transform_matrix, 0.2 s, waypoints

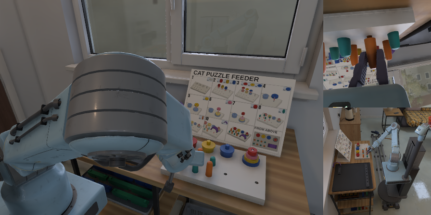R 364 -280 67, 68 19 -71, -26 97 1, 18. Base. Camera -156 -474 532, 81 39 -44, 42 -91 -3
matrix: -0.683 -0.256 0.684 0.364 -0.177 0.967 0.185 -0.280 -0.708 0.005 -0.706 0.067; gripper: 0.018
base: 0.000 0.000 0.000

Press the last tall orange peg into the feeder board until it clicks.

matrix: -0.685 -0.256 0.682 0.364 -0.177 0.967 0.185 -0.280 -0.707 0.006 -0.707 0.060; gripper: 0.000
